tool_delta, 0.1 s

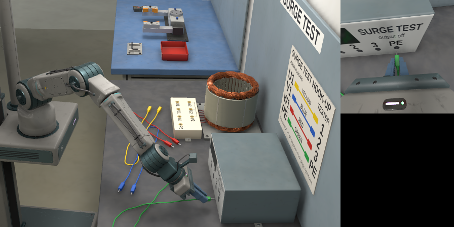R 155 1061 1242, 72 69 4, 6 0 -100, 12. Base. Camera 1115, 2 52 86, 100 -5 0

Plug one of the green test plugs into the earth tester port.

R504500504500500500488 B500500500
